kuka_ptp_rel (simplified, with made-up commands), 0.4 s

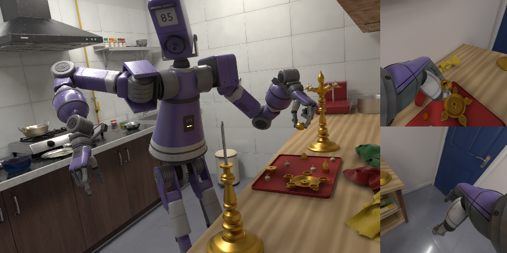R joints 78 134 -105 136 35 -19 80, 202 -456 172, 14 21 -97, 82 -57 0, 52, tips 15 1 124, 15 93 125, 7 43 75, -10 40 66. L joints 19 40 23 131 58 -95 28, 395 296 243, 4 -34 -94, -100 -8 -1, 16, tips 16 -26 124, 15 -67 125, 7 -45 63, -10 -43 56. Torso joints 502. Base. Camera 1151 -591 505, -86 46 -19, 49 86 -12

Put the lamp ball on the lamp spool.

R: PTP_REL {A1 0.03, A2 -0.07, A3 -0.07, A4 -0.05, A5 -0.03, A6 -0.04, A7 0.00}
R: GRIP(52.0)
L: PTP_REL {A1 19.22, A2 -2.12, A3 -20.80, A4 -3.85, A5 -2.10, A6 -2.71, A7 4.70}
L: GRIP(0.5)
